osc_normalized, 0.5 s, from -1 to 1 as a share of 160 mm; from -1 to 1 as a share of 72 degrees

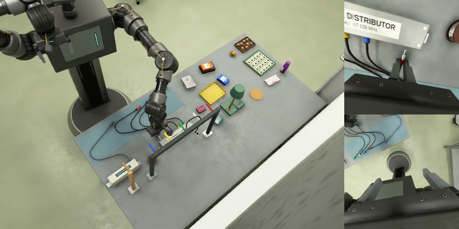R 287 -134 523, 0 0 -100, 0 -100 0, 110. L 618 188 23, 0 0 -100, 17 -98 0, 10. Camera 1182 -141 1477, -39 28 -88, 48 87 7

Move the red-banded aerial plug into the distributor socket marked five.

[0.000, 0.000, 0.000, 0.000, 0.000, 0.000, -1.00, 0.129, 0.029, 0.013, 0.000, 0.000, 0.000, 1.00]
